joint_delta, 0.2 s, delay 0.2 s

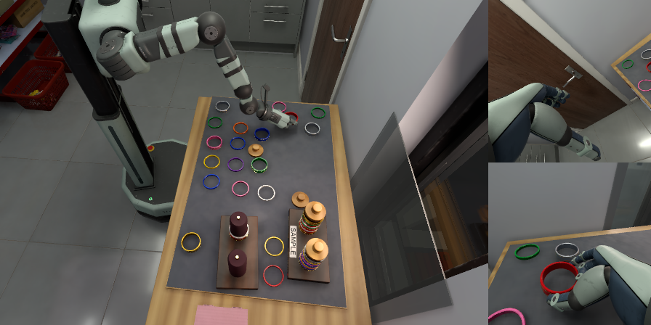R joints 109 -1 -14 93 -4 40 73, 640 -277 38, 59 44 -68, 60 -80 1, 35, tips 13 8 105, 12 74 105, 5 36 59, -8 34 52. L joints 154 2 64 78 72 -31 -16, 500 9 432, 0 0 -100, -100 0 0, 81, tips 13 10 103, 18 -89 104, 3 -89 105, -11 -90 102. Torso joints 762. Base. Camera 312 -1023 893, 11 55 -83, 98 -18 1

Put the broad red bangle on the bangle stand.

R564541380611341542415485t501512499i501488500m500500496r500500498 L499500500500500501500500 B500500500
